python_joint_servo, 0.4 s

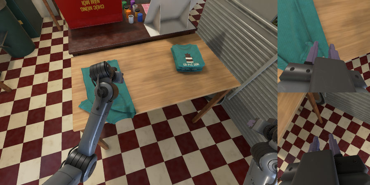R joints 5 11 18 124 21 -99 -10, 475 -462 952, 51 -26 -82, -45 -89 0, 30. L joints 29 -2 -12 95 35 -95 -21, 641 178 941, 50 -9 -86, -2 -100 9, 32. Torso joints 387. Base. Head 8 58. Camera 228 9 1506, 53 7 -85, 14 -99 0
right.servo_j([0.091, 0.192, 0.316, 2.170, 0.367, -1.721, -0.168])
right.gripper.move(0.030)
left.servo_j([0.514, -0.039, -0.214, 1.658, 0.614, -1.655, -0.374])
left.gripper.move(0.032)
torso.move(0.387)
base.move(0.000, 0.000, 0.000)
head.move(0.139, 1.011)

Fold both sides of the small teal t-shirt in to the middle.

right.servo_j([0.091, 0.192, 0.316, 2.170, 0.367, -1.721, -0.167])
left.servo_j([0.447, 0.153, -0.301, 1.791, 0.719, -1.719, -0.169])
base.move(0.000, 0.000, -0.001)
head.move(0.137, 1.011)
